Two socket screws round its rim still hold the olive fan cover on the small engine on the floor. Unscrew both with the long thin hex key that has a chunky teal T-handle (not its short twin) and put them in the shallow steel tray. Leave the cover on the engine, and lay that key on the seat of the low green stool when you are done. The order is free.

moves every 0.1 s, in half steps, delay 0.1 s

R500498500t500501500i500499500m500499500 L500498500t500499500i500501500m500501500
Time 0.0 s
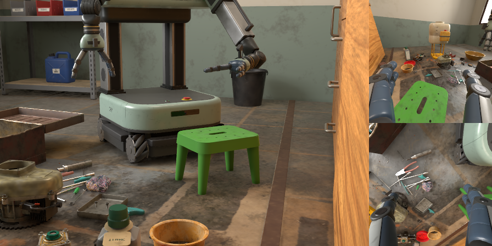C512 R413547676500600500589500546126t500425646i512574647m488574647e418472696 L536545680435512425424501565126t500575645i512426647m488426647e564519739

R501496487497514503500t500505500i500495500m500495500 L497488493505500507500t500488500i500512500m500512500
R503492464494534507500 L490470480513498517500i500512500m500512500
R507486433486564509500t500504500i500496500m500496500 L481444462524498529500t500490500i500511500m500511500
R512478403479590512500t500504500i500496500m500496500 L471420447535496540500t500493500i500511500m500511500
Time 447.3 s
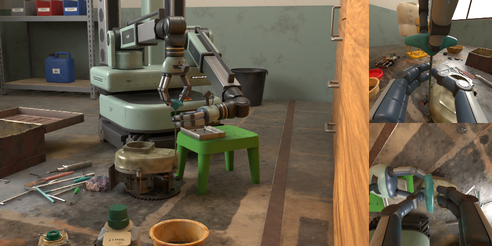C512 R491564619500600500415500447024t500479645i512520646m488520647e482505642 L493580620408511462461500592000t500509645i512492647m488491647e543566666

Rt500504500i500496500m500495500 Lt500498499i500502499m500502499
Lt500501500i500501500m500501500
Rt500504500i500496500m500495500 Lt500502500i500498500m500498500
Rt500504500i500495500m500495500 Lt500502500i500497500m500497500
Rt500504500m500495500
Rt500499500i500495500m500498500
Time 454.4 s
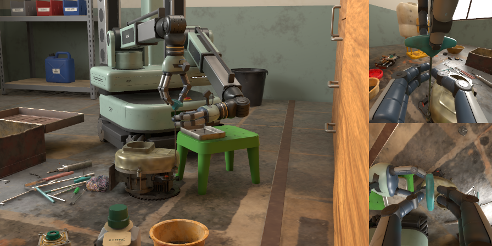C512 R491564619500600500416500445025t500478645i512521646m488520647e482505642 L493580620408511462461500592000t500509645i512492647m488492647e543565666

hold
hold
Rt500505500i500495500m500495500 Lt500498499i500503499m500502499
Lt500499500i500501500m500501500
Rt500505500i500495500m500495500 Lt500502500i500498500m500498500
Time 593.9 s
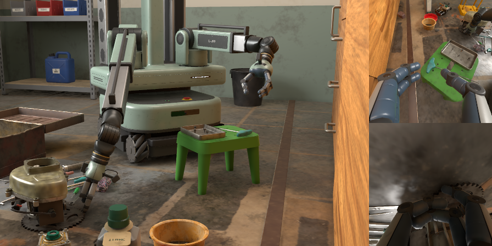C512 R414646594465591479516483403000t500518618i512529645m488483597e436579629 L564564672467568435411500546040t500529645i512472647m488472647e569522731

R447508512
R447508512508510505500
R447508512
R449508513508508505500
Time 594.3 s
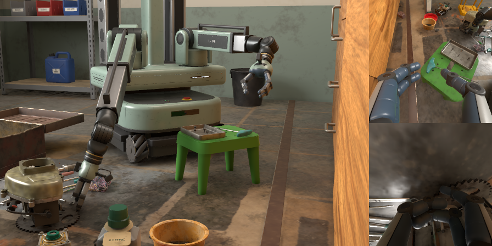C512 R409646596464592482514486402000t500518618i512525645m488483597e432579629 L565564672466568435411500546040t500529645i512472647m488472647e569522731

R456510515508508503500 L500498500
R457508516
R457508516507506502500
R460508518507506502500
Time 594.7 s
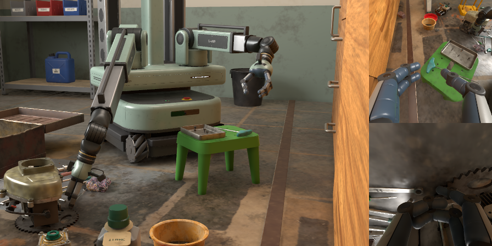C512 R402645599463592486511489401000t500518618i512518643m488483597e426579630 L564564672467568435411500546040t500529645i512472647m488472647e569522731

R462508517507506502500
R469508514
R476508509505504502500
hold
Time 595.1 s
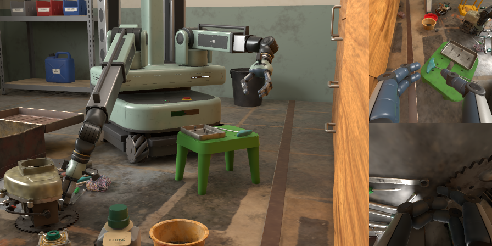C512 R398645601463592489509492401000t500518618i512521644m488483597e423579630 L565564672467568435411500546040t500529645i512472647m488472647e569522731

hold
hold
hold
R497506503m500492498
R505502507
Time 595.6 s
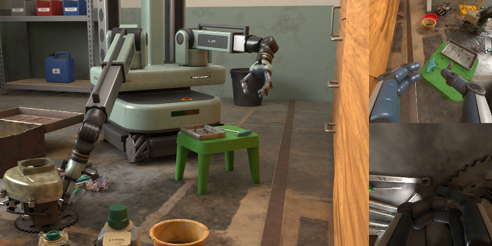C512 R398645601462592490509492401000t500518618i512521644m488483597e423579630 L565564672467568435411500546040t500529645i512472647m488472647e569522731

R520492512501502502500
R534484511496504501500m500492499
R545480494485510501500m500495500
R541478473474518504500
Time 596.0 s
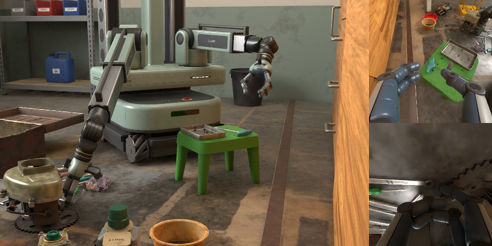C512 R402643603461591488506490401000t500518618i512529647m488482597e427577632 L564564672467568435411500546040t500529645i512472647m488472647e569522731

R535480457464524505500m500496501
R533484451461526504500
R525486458465522505500
R518490469475514503500
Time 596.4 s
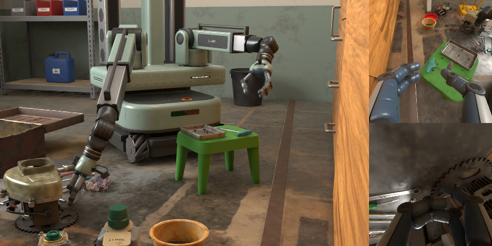C512 R406641596457587478495473404000t500518618i512529647m488483597e432577633 L564564672467568435411500546040t500529645i512472647m488472647e569521731

R509494484485508501500
hold
hold
R502498499
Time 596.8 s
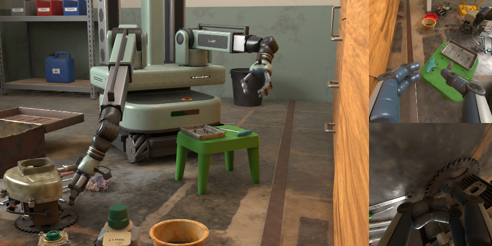C512 R408640593455585472490465407000t500518618i512529647m488483597e435578633 L564564672467568435411500546040t500529645i512472647m488472647e569522731

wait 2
Ri500487500
Ri500488501
Ri500488501
Ri500487499
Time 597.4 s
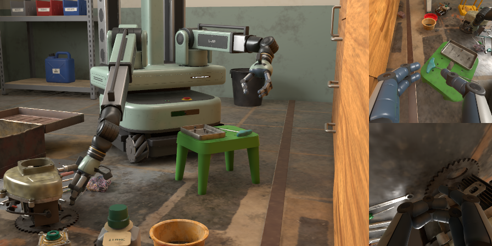C512 R408640593455585472491465407000t500518618i512521648m488483597e436577633 L564564672467568435411500546040t500529645i512472647m488472647e569522731

hold
hold
hold
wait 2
R500500496496502500500
